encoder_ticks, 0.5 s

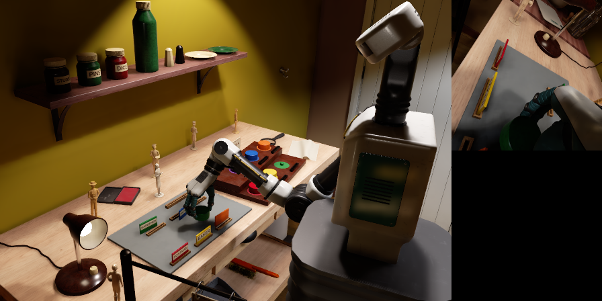R joints 26 1 94 34 -99 -51, 514 -143 945, 0 0 -100, 46 89 0, 48, tips 15 14 125, 24 76 125, 6 77 125, -10 41 56, -22 41 52. Torso joints 433. Base. Camera -5 844 1684, 36 -83 -42, -91 -41 2
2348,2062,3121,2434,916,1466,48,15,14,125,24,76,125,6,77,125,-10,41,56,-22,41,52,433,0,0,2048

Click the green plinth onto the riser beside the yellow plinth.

2271,2193,3272,2451,971,1725,33,16,47,117,22,60,122,5,59,120,-10,43,56,-22,42,51,433,0,0,2048
